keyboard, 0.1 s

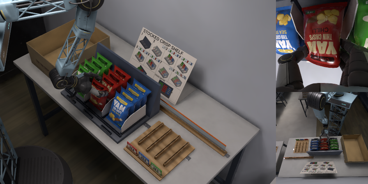R -201 1344 1332, 64 65 41, -54 0 84, 75, tips 0 -50 176, 30 49 178, 0 48 178, -30 48 178. Base. Camera 1472, 0 72 70, 100 0 0

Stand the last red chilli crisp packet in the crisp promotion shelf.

> d1 f4 w1 k1 j1 x2
